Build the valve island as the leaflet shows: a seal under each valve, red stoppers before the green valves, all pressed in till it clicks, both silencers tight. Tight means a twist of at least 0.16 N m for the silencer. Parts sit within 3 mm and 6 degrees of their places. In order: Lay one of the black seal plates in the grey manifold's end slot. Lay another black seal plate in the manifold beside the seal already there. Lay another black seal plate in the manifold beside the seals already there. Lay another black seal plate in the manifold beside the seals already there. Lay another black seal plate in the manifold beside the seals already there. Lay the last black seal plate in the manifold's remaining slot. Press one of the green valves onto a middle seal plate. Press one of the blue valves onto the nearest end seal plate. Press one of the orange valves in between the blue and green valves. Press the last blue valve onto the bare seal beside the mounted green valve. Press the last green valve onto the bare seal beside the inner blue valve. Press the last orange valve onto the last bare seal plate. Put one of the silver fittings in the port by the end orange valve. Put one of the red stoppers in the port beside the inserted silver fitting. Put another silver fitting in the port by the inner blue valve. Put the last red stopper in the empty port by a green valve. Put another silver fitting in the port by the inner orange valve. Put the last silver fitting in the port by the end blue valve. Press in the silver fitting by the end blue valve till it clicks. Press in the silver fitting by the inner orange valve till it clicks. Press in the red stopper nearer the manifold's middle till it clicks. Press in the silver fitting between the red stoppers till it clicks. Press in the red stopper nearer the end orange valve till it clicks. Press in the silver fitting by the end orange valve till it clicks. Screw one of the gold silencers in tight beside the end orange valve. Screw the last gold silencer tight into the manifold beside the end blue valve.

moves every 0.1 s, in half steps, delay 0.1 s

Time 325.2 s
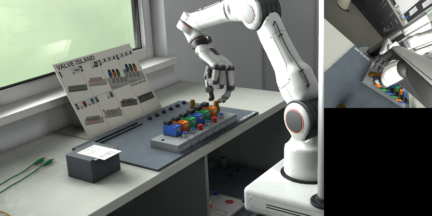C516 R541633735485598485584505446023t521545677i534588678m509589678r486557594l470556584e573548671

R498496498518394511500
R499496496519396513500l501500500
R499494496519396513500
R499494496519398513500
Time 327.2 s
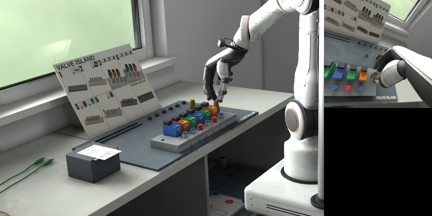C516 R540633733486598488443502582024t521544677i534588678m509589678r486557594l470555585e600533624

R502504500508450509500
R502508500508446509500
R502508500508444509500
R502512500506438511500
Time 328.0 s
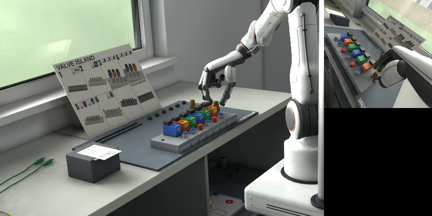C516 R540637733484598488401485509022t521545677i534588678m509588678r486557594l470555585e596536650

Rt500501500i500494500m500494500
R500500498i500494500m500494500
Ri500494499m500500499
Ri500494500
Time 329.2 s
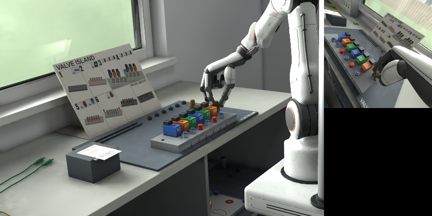C516 R540638733485598486404489527008t521549677i534576678m509581679r486557587l470557578e596535645

R500498498493560493500m499490496r500501496l500501497
R500500498494556491500r499501496l500501497
R500500498494552491500r499501497l500501497
R502500498497542492500
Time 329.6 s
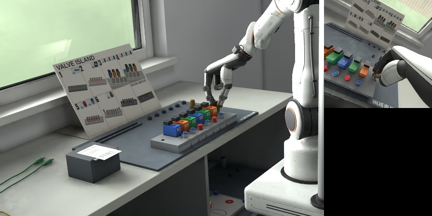C516 R540638733484598486427498569008t520549677i533575678m509581678r486558582l470558574e598533631

R502500498497538494500m500491496r500502498l500501499
R502500498495538493500
R502500500495536493500
R500500500495536493500r499502499
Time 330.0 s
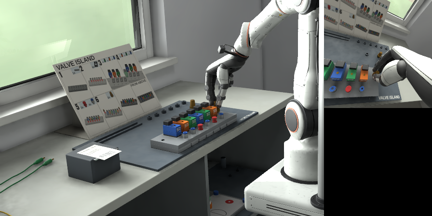C516 R540638733484598488452503588008t520550677i533575677m509582678r486560580l469559572e600533624

R502500498493536493500
R502500498493536493500
R502500500493536493500
R502502500493536493500
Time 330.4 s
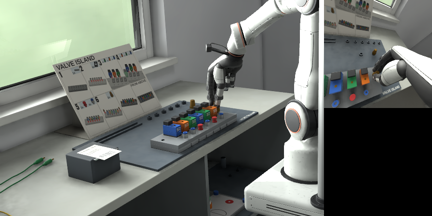C516 R539638733485598488478509597008t520550677i533575677m509583678r485561579l469559572e601533622

R502502500493538493500
R502502498493542493500
R502502498490552492500
R502502500488562490500
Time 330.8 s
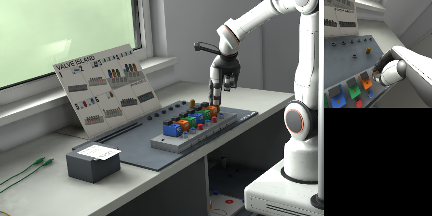C516 R539638733485598489507512599008t521550677i533575677m509583679r485561579l469559572e601533624

R502502500486570488500
R502502500484580489500
R502502500481592487500m499487495
R504502499481598487500
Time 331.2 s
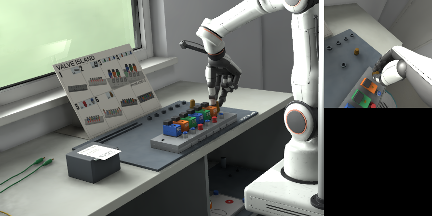C516 R540637734486598489557517580008t521549677i533575677m509583679r485561579l469559572e594533634

R502502500479600487500
R502504498479600487500t501517495i500497499m499488495
R504504497477604488500
R504504497477606488500
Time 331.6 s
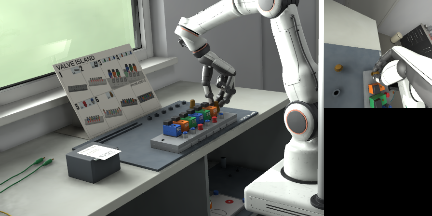C516 R540637734487599489597514518008t521549677i533574677m509582679r485561579l469559572e579539653

R504504497477608488500
R502504498480606489500
R501506496480606489500
R501506496480604491500
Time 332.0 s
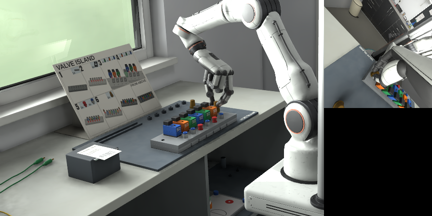C516 R541637734488599488580502440006t520550677i534574677m509581679r485561579l469559572e572549672

R501504496482602491500
R501504496487570494500
R499504496492530501500
hold
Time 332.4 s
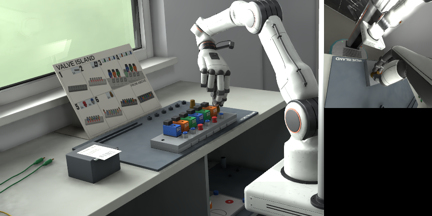C516 R541637734488598486524489403006t519551676i534574677m509582679r485561579l469559572e576554681

hold
Rt503513496i499498499
Rt501506499i499499500m500495498
Rt500499500i500501500m500501500
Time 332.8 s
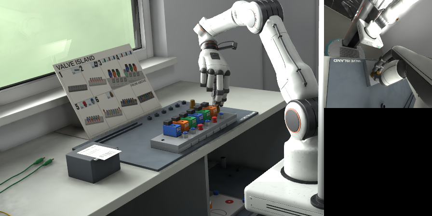C516 R541637734487598486521489403006t519551676i534574677m509582679r485561579l469559572e577554681

Rt500499500
Rt500499500i500502500m500502500
Rt500499500i500503500m500502500
Rt500497500i500504500m500504500
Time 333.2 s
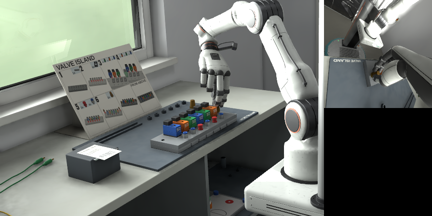C516 R541638734487598485521488403010t519548677i534575677m509584680r485561579l469559572e576554681

Rt501493499i501513500m500506499r500498506l501498505
R500498498t502494500i501514501m500504499r500498505l500498504
Rt502498500i500509501m500501499r501497509l500497508
Rt501502500i499501500r501500505l500499505
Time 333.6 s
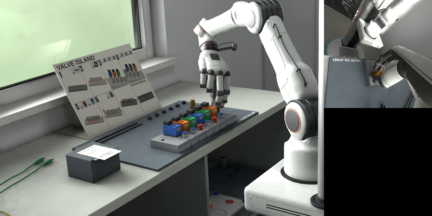C516 R541638734486598485521488403026t520542676i534588677m509590679r485559584l469558576e576554682

R502490500505472503500i499498500r500501505l500501504
R500478500510434508500r500499504l501500502
R498470500514410512500r500498504l501500502
R500474502517398513500r500499502
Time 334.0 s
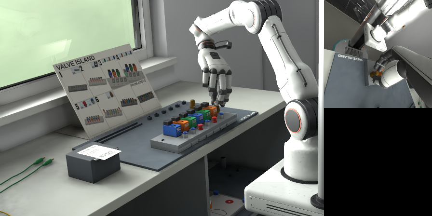C516 R541636734486598485543492410024t521544676i533589678m509589678r486558591l469557582e574553680

R502480502516394511500r500500501l501499502
R500488502518392511500
R498494500518392511500
R498496498519394513500
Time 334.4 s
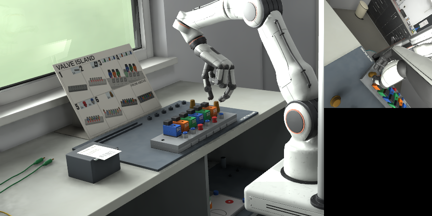C516 R541632735486598485594508466024t521544676i533589678m509589678r486557594l470556584e573546666

R497496496519396513500
R499494496519394513500
R499494496519400513500
R499496496519402515500
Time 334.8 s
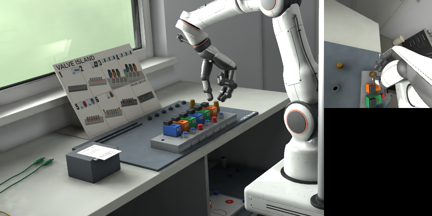C516 R540633735488598486588517544024t521544676i533589678m509589678r486557594l470555584e584536647

R499496496517406513500
R501496496516416511500
R502496498514426512500
R502496498512434512500
